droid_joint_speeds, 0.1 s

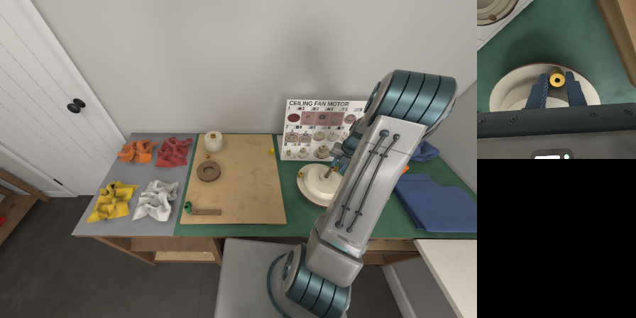R joints 22 36 -7 103 6 41 -6, 519 -231 84, 0 0 -100, -44 -90 0, 26. Torso joints 530. Base. Camera 0 158 717, 64 7 -77, 10 -99 0

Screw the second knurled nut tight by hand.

[0.00, 0.00, 0.00, 0.00, 0.00, 0.00, 0.00, 0.77, 0.000, 0.000, 0.000, 0.00]
